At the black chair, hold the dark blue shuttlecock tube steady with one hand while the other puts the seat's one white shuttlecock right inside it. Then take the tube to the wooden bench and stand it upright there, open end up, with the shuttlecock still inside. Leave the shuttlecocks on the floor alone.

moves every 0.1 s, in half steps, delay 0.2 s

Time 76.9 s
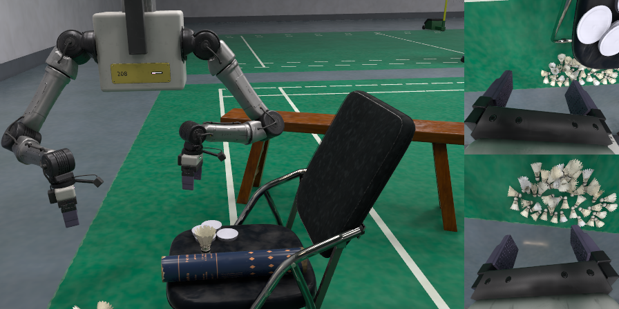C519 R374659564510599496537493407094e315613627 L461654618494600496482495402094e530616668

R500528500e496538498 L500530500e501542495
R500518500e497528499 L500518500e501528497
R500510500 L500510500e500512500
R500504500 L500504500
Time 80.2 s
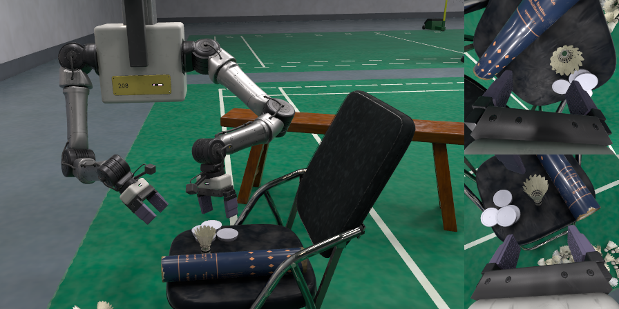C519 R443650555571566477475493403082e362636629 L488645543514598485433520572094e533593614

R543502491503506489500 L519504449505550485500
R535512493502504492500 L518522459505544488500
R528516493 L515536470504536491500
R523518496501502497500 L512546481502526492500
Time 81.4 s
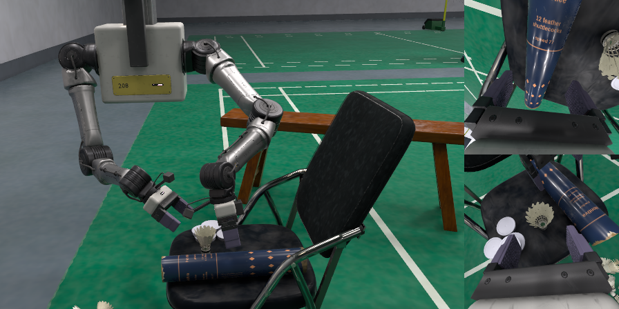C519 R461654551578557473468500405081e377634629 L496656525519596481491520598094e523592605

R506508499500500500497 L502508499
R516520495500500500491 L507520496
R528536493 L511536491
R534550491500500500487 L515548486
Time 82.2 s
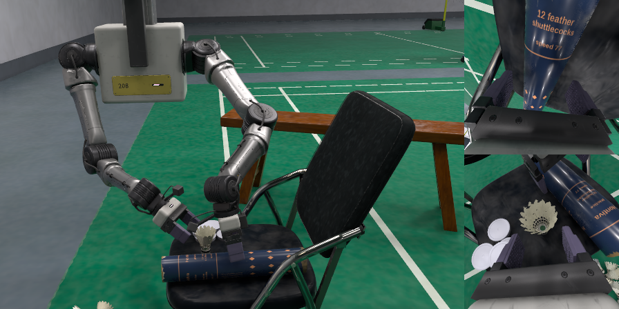C519 R468664549578557474468500405068e382630625 L499667523519596481491521597094e518596604

R521520492e520478479 L506528494
R511512496 L505516497
R506506499 L502508499
hold
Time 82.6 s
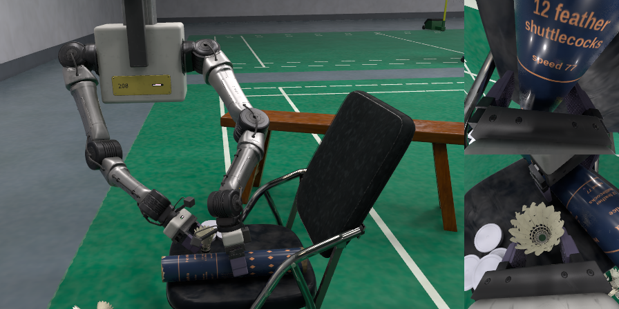C519 R475671547578557473468499405055e387624619 L501675521519596481491521598085e512599602

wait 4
R500500500500500500497 L500500500500500500497
hold
hold
hold
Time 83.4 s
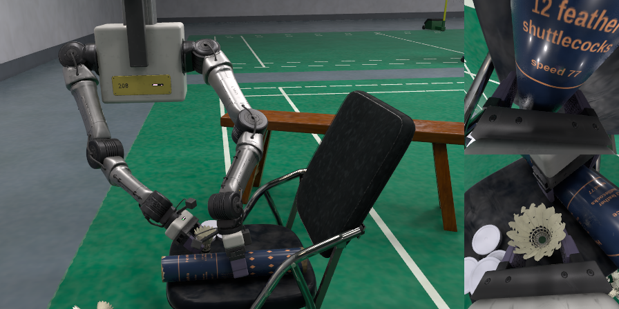C519 R476672547577557473468499405055e389623618 L501676521520596481491521597078e511599602

R500500500500500500497 L500500500500500500497
hold
R501500502500500500497 L500500500500500500497
hold
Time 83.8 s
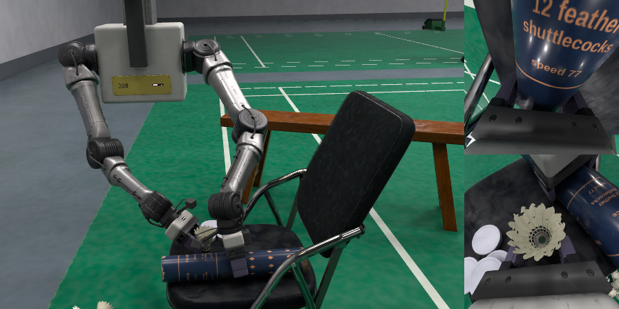C519 R476672546577557473468499405049e389623618 L501676521520596481491521597072e511599602

R500500500500500500497 L500500500500500500497
hold
R498494501 L500498500
R497486502 L500496500
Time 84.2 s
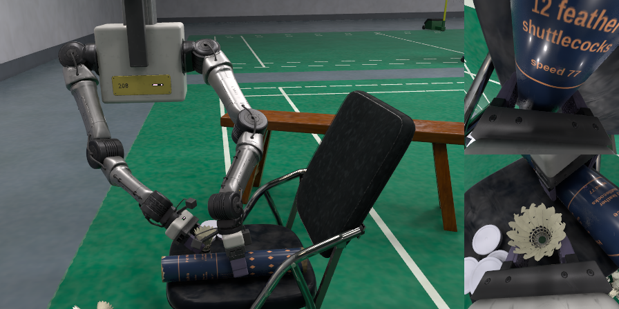C519 R476672547577557473468499405046e389624618 L501676521520596481491521597070e511599602

R490474503 L497490499498500501500
R482460506501500497500 L497478499
R475442508500500496500 L495464499498498504500
R465426512499500494500 L492450498493498509500
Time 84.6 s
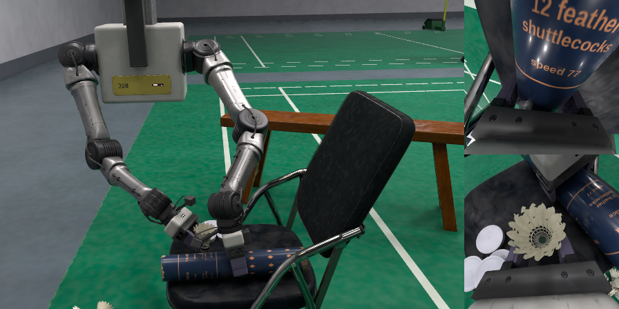C519 R475669547577557473468499405046e387625619 L501675521519596481491521597070e512599602

R458416516498500492500e446526518 L489442497489500513500e548476514
R455412518497500490500 L487438498486500520500
R455410515497500490500 L486440497484498524500
R459408513497500490500 L488448495481498527500
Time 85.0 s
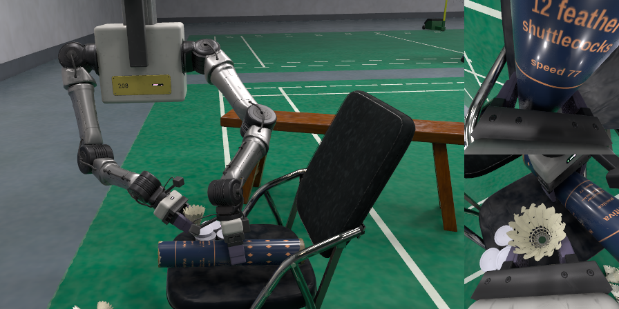C519 R468654549580554472467500405046e377631623 L499665520514596476489525596070e519595604

R465404504496500489500 L492456495480498528500
R475402496497498488500e480494482 L497462495480498528500
R485398486497498488500e489484469 L497464495480498528500
R492396479497500490500e500478465 L499466494478498529500
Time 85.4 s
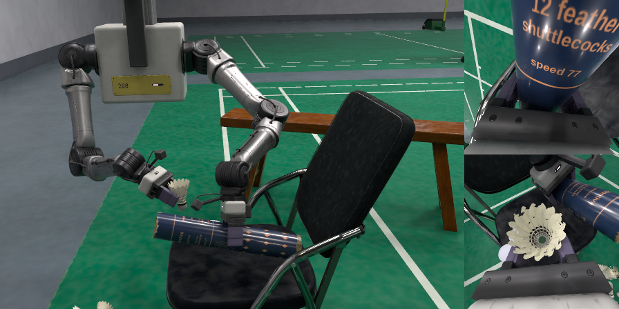C519 R458634552583547471467499406046e369633626 L497654520496593463482536592070e529593610

R496396477497500490500e508476463 L500466496478498529500
R496398477496500489500e510474459 L499468498480498528500
R496396477496500489500e512470458 L499466498480498528500
R496396477496500489500e514464457 L498466497478498529500
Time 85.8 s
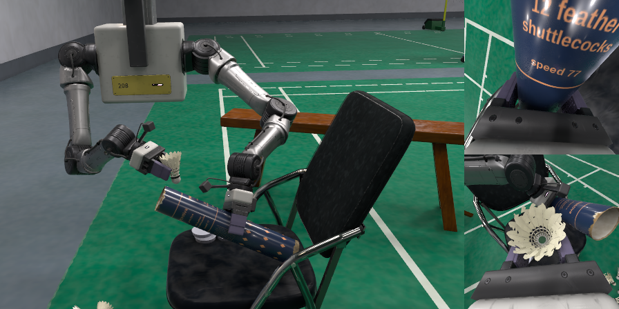C519 R456612548587540470467500405046e368629618 L496646519477583449472545585070e536594617

R497398476496500489500 L500466496478498529500
R501406474497500490500 L500466496480498528500
R508418470498500492500 L501468497480498528500
R515434466499500494500 L502468499480498528500
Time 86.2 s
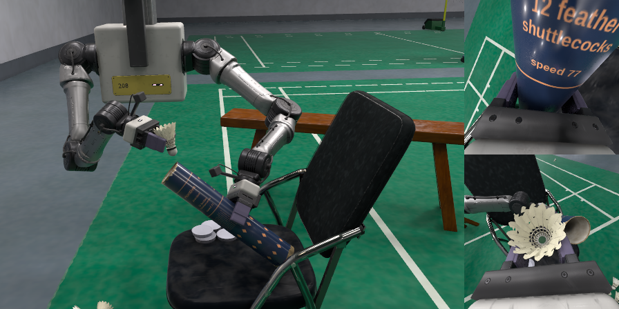C519 R455589544590531469467500405046e371622609 L496639518462567436460551576070e540595624

R519454465497500495500 L502470499482498525500
R522474466 L502474499483498519500
R520488472 L499482498488500514500
R515496482 L499488498492500510500
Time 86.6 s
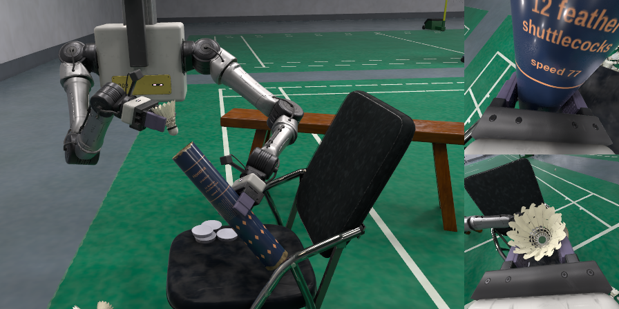C519 R458575536591527469468500405046e376613601 L496632518451548427448552568070e542598629

R508500490 L500494500496500505500
R504500495 L498496501499500503500
hold
L500500500
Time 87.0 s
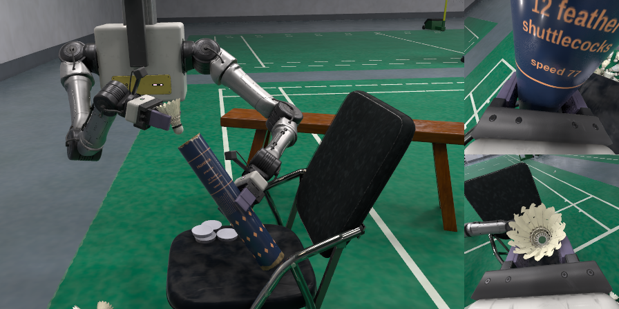C519 R461573532591526469468499405046e379609599 L496629517448539424444552564070e542600631

hold
R500502500
R504506500
R510512497
R516520495
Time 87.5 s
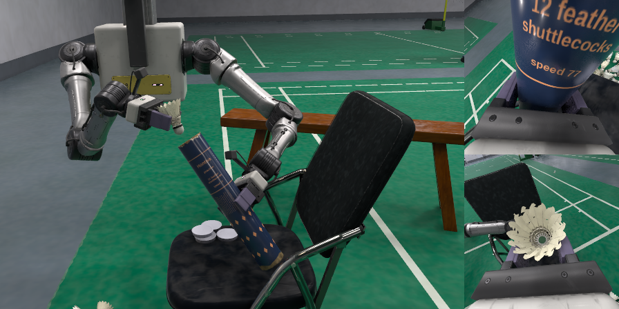C519 R461573532591526468467499405046e379609599 L496629517448539424444552564070e542600631

R519526496
R519528496
R517524497
R512518497
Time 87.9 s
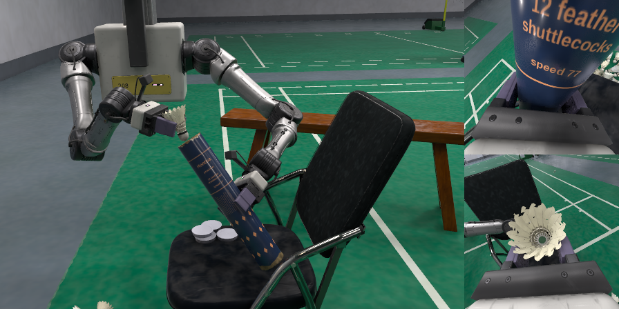C519 R465578531591526468468499405046e381610600 L496629517448539424444552565070e542600631

R506510499500500500532
R502502499
hold
hold
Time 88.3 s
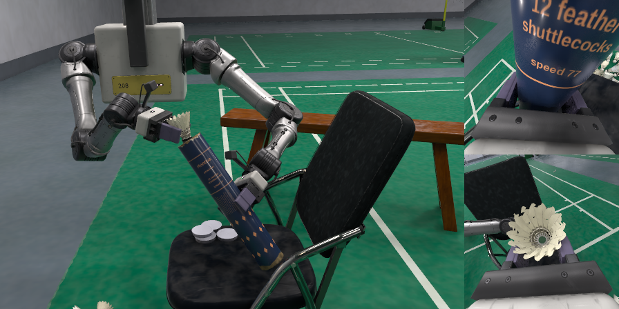C519 R467581531591526469468499405046e382611601 L496629517448539424444552565070e542600631

hold
hold
hold
hold
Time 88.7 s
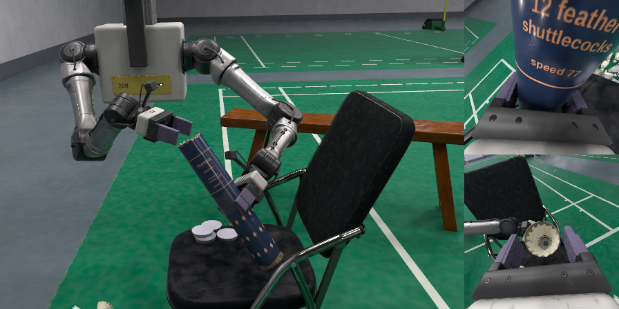C519 R467581531591526469468499405077e382611601 L496629517448539424444552565070e542600631

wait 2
R496496500502502503500
R492490502502502508460
R490488503505500513460
R489492502508500521460e487474475
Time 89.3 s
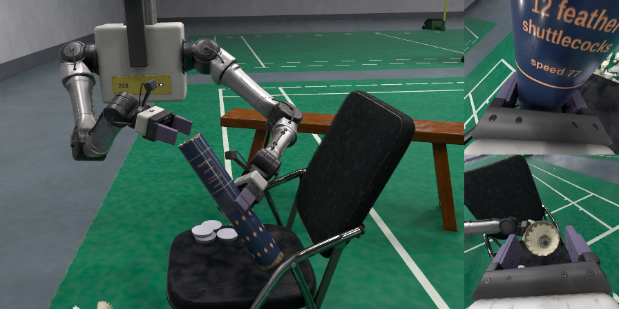C519 R466580531591528468467500406078e382610601 L496629517448539424444552565070e542600631

R494498501508500525460
R499504498510500529460
R502510499512500528460
R503508501512500528460
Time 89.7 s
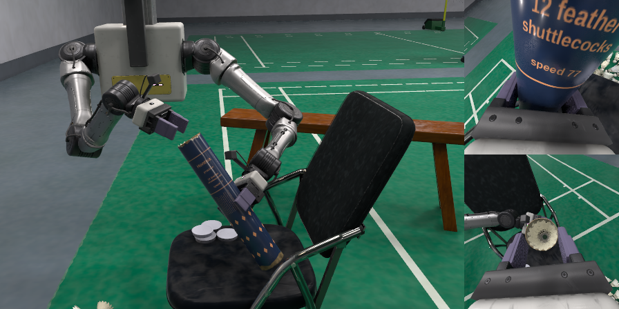C519 R465579531585544470467499406050e380606596 L496629517448539424444552564070e542600631

R500510500510500529463
R499510498509500527500
R503510498508500521500
R506510499505500516500
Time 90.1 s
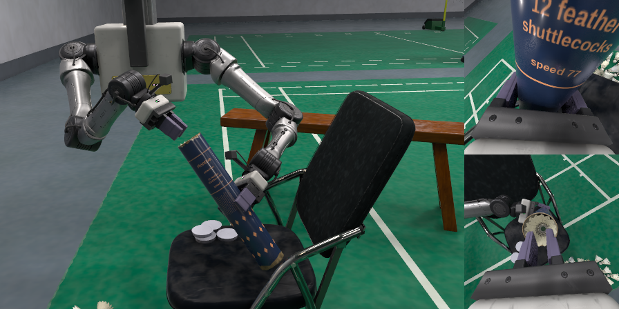C519 R465582531573563474467500406014e382598591 L496629517448539424444552564070e542600631

R511512498503500510500
R514516496
R521522492
R524526490
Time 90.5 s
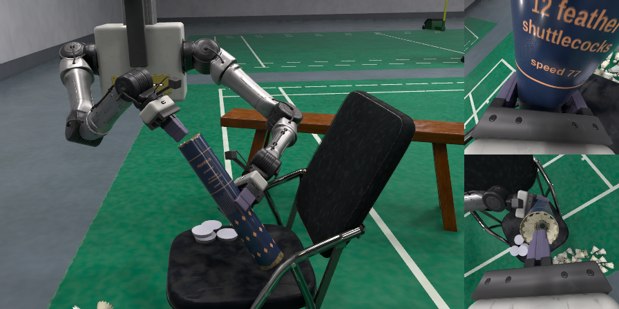C519 R467584530567571477467500406000e384593589 L496629517448539424444552565070e542600631

R529530490
R531532489
R532532491
R527528491 L500498500
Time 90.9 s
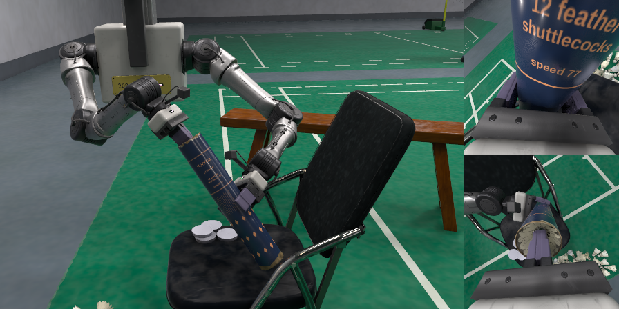C519 R472590528567571477467500406000e388592591 L496629517448539424444552565070e542600631

R516518493
R505504497
R488488503
R473472509e474506492
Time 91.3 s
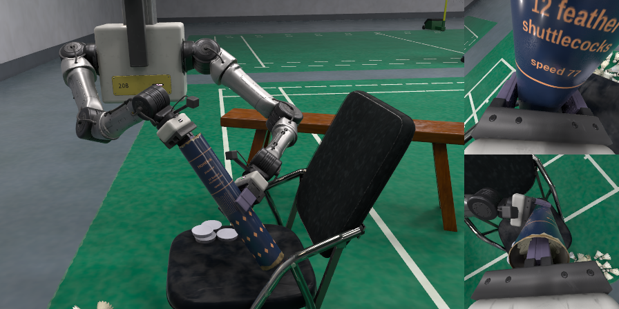C519 R477595527567571477467500406000e392591592 L496629517448539424444551565070e542600631

R458458516e463506489
R452448517
R459456513
R471470510
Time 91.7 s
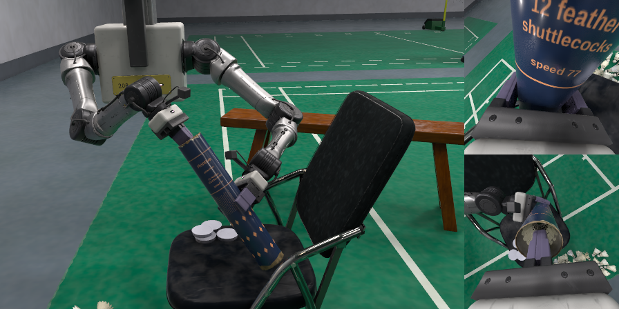C519 R470588529567571476467500406000e388592590 L496629517448539424444552565070e542600631

R487484505
hold
R500500500
hold
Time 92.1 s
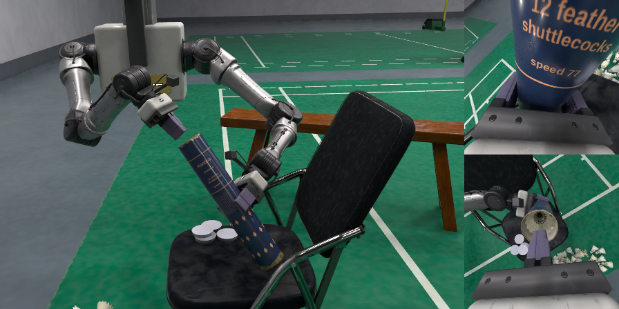C519 R465582531567571476467500406000e383593589 L496629517448539424444552565070e542600631

R497500499
R489496504
R477492512
R452488524 L498498501
R429488533500500500510 L497496502
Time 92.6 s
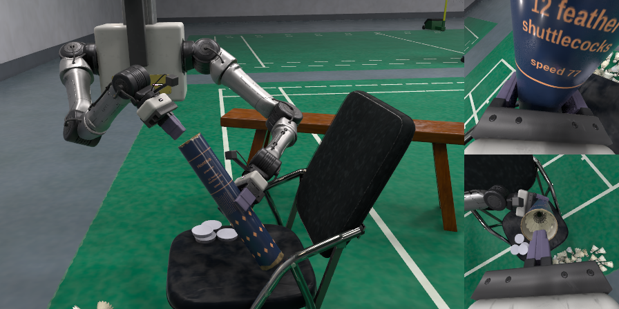C519 R464582531567571477467500406000e383593589 L496629517448539424444552565070e542600631

R413492542499500498507 L490486506504498502500
R408498545499502498513e429544514 L482474513506498506500
R408506545501504497500 L475458520509496507500
R409514547500506496521 L465444528512496509500
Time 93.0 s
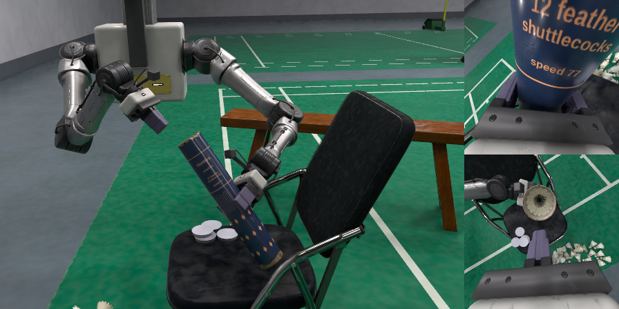C519 R450579538567570476467500406000e373600591 L495628518448539424443551565070e543599631

R409518547498508497500 L458430534516494511500
R408522548498508497531 L451424539519494512500
R408522548500508496500 L444424543518494515500
R407520546500508496524e445550556 L439430546517494513500
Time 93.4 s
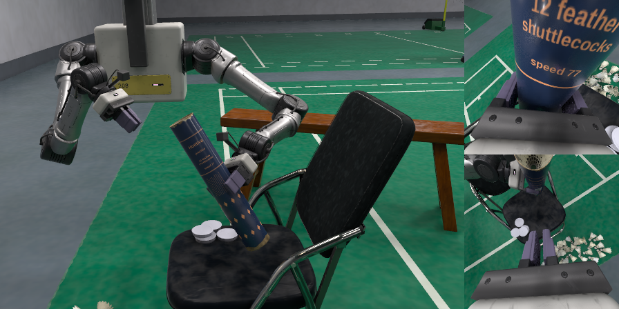C519 R430582548568568472462499407014e358611597 L488616524448542426438541567070e547594632

R408520545497508495500e447548559 L434440549516494511500
R409522547497510495517 L429448554516494511500
R408522548500510496500 L424454557513496511500
R407520546500508496513 L421460559513496511500
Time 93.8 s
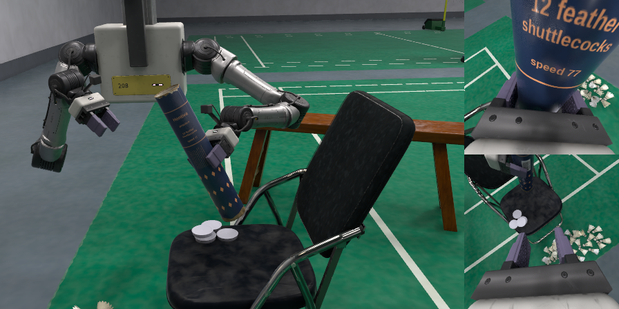C519 R410586558568565466456499410047e345622608 L475601534448547429431526568070e547592631

R407520546498508497500 L419464560512496509500
R407520546498510497514 L419464560512496509500
R408522545497510495500 L421464559512496509500
R408522545497508495513 L426468556512496509500
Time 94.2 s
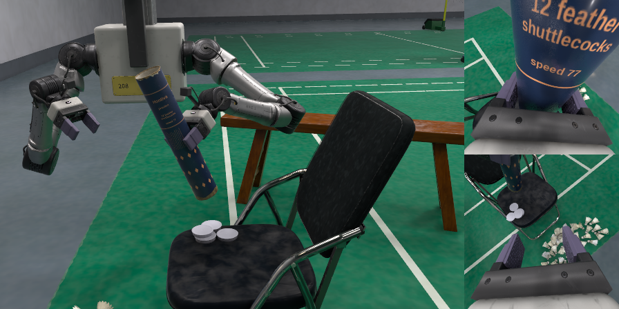C519 R390590568568562461450499413068e330629623 L458592546447550432427514567070e542596627

R411520546498508497500 L436472549510498508500
R418518542500508496505 L449476540508498505500
R438514532500506496500 L464484526505498504500
R460510519499504498500 L479490515
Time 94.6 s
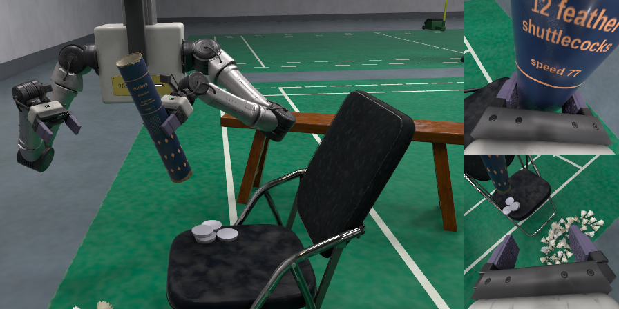C519 R370595578567559455444499417090e317632644 L443585558446553435425504566070e533600619

R482506509 L491496505501500502500
L500498500
hold
hold
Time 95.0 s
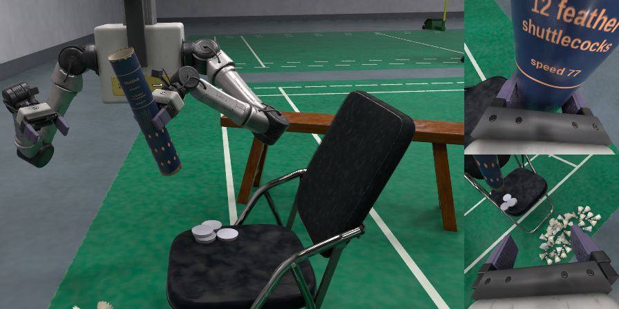C519 R360597583567557452442500419094e313633655 L437583562445553435424500565070e528601615

hold
B500500503
B500501510
B500503517
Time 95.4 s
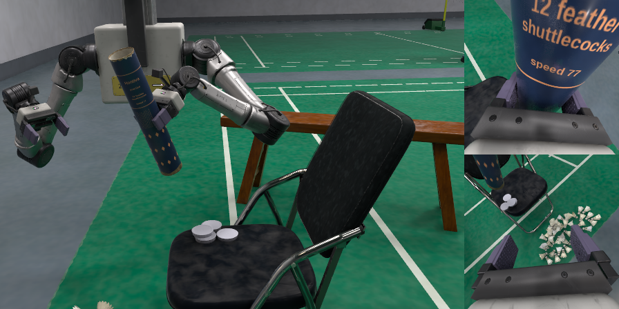C519 R360597583567557452442500419094e313633655 L437583562445553435424500565070e528601615

B500504524
B500505531
B501505538
B501506544
